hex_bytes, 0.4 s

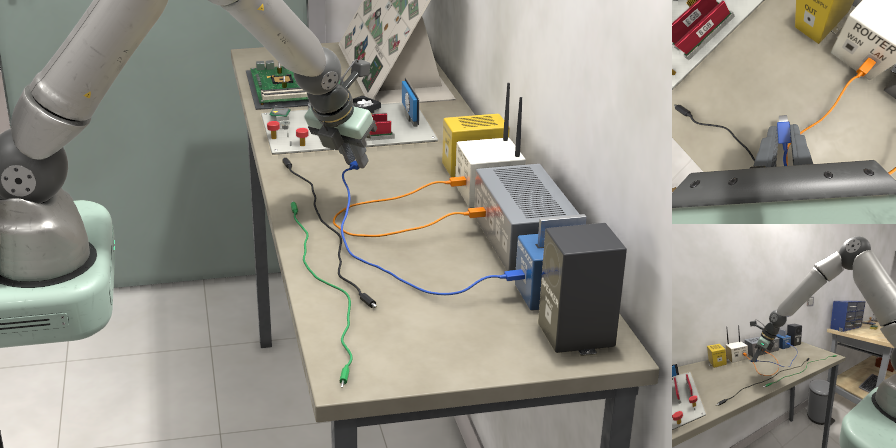R 21 803 1800, 28 87 40, 82 0 -58, 16. Base. Camera 893, -1 46 89, 100 2 0

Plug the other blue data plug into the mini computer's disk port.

731C66780645804B02FFF800800800
